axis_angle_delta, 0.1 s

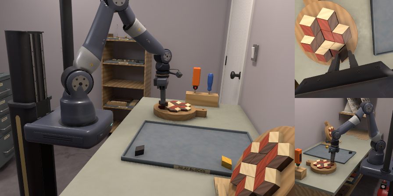R 389 265 84, 6 1 -100, 3 -100 -1, 28. Base. Camera 513 -855 404, -17 95 -27, 98 19 4

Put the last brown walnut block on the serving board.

position: -0.2 0.0 -0.8; rotation: 0.29 -0.96 -0.01 0.6; gripper: 0.0
base: 0.0 0.0 0.0
